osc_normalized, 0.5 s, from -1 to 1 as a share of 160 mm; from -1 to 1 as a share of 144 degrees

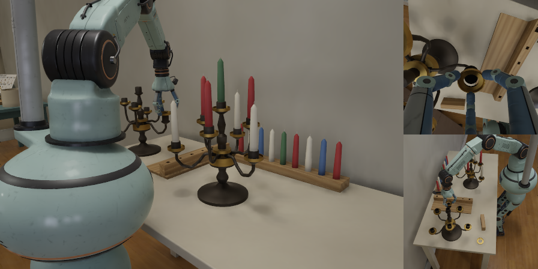R 493 414 923, 3 2 -100, -25 -97 -3, 48, tips 0 -31 146, 28 16 146, -28 16 146. Base. Camera -287 -653 1172, 66 71 -26, 73 -69 -3

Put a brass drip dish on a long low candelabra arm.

[0.000, 0.001, -0.052, 0.000, 0.000, 0.000, 0.53, 0.000, 0.000, 0.000, 0.000, 0.000, 0.000, 0.000, 0.000, 0.000, 0.000, 0.000, 0.000]
